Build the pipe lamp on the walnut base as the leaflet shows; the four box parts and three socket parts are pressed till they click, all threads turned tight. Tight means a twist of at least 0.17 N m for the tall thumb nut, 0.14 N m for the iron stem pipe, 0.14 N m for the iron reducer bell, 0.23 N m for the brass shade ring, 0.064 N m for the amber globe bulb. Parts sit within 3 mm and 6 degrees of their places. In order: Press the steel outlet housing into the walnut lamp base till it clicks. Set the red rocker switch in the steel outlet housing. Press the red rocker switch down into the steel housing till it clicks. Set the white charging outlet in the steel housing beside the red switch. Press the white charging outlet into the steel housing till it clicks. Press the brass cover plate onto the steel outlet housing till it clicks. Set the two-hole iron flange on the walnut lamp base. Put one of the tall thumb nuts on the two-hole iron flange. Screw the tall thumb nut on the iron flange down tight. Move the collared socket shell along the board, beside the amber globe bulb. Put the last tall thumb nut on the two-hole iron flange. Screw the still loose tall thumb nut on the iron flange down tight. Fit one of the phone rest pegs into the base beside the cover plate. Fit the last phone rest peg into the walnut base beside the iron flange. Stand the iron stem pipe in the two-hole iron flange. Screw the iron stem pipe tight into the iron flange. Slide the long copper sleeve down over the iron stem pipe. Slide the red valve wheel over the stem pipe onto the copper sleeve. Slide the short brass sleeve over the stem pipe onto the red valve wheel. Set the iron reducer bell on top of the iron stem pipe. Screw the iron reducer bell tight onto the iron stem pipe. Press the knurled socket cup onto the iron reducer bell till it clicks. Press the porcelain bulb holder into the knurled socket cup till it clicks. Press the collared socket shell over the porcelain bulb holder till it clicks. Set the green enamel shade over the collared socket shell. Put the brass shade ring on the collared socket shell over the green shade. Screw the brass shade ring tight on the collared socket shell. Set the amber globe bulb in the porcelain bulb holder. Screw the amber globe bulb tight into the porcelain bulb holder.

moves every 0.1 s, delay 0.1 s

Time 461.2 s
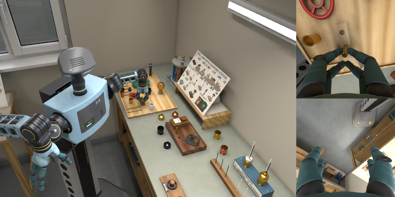C536 R415687390500600500551500586112t519434631i519566631m481566631r481434631e347653417 L491777620500600500600500506007t519510631i519487632m481494630r481505630e418729599

L500499500m500516491
hold
hold
L500498500
L500492500
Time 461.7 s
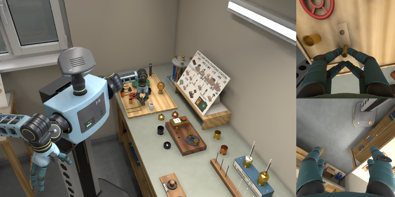C536 R415687390500600500551500586112t519434631i519566631m481566631r481434631e347653417 L491777620500600500600500506006t519510631i519487631m481494630r481505630e418729599

L501483499
L503473495
L507466489
L516464475e517500510
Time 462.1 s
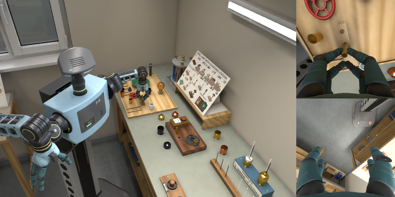C536 R415687390500600500551500586112t519434631i519566631m481566631r481434631e347653417 L492771620500600500600500506006t519510631i519487631m481494630r481505630e419728600

L526467460
L535475445
L540482437
L543487432
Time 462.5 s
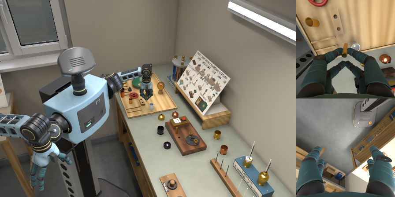C536 R415687390500600500551500586112t519434631i519566631m481566631r481434631e347653417 L502760604500600501600500506006t519510631i519487631m481494630r481505630e430729606

L543489431e560491520
L543490430e567484519
L543491430e573479514
L543491429e578477507
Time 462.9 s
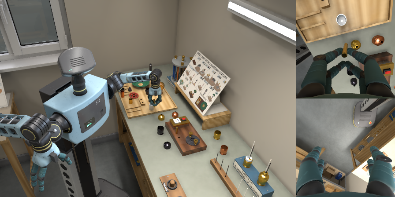C536 R416687390500600500551500586112t519434631i519566631m481566631r481434631e347653417 L516757581500600501600500506006t519510631i519487631m481494630r481505630e451725612

L543491429e581469501
L543491430e582456495
L543491430e581438488
L542491431
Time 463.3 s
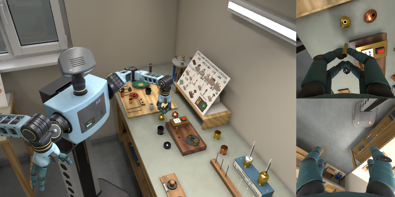C536 R416687390500600500551500586112t519434631i519566631m481566631r481434631e347653417 L529754561499600501600501506006t519510631i519487631m481494630r481505630e472717612

L542492434
L540497439
L537502444
L531512451
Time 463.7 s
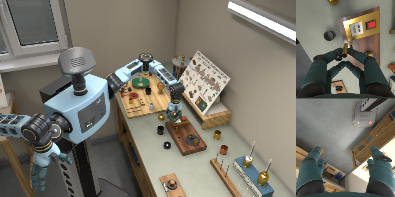C536 R416687390500600500551500586112t519434631i519566631m481566631r481434631e347653417 L543753539499600502600501506006t519510631i519487631m481494630r481505630e497688602

L524521460
L516527472
L509529484
L504525493e509499483
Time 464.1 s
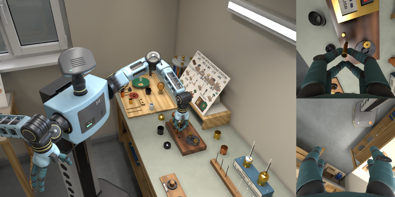C536 R416687390500600500551500586112t519434631i519566631m481566631r481434631e347653417 L551759526499600501600501506006t519510631i519487631m481494630r481505630e509676584

L501520498
L501512500
hold
L500501501
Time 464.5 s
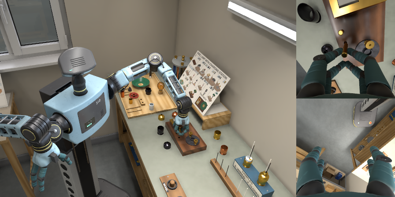C536 R416687390500600500551500586112t519434631i519566631m481566631r481434631e347653417 L551766525500600500600500506006t519510631i519487631m481494630r481505630e511676580

hold
hold
hold
hold
L498499501
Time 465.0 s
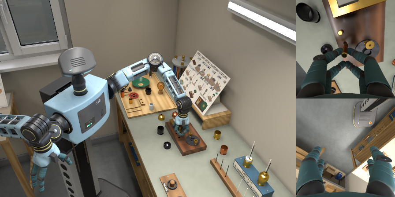C536 R416687390500600500551500586112t519434631i519566631m481566631r481434631e347653417 L552766525500600500600500506006t519510631i519487631m481494630r481505630e511676580

hold
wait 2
L499490501t500488495i500522488
L499482501
L499473500
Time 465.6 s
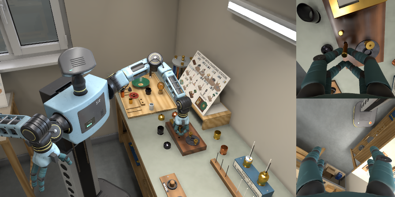C536 R416687390500600500551500586112t519434631i519566631m481566631r481434631e347653417 L551765525500600500600500506006t519510631i519488631m481494630r481505630e510675581

L499470500
L499472500
L499478500
L499487501
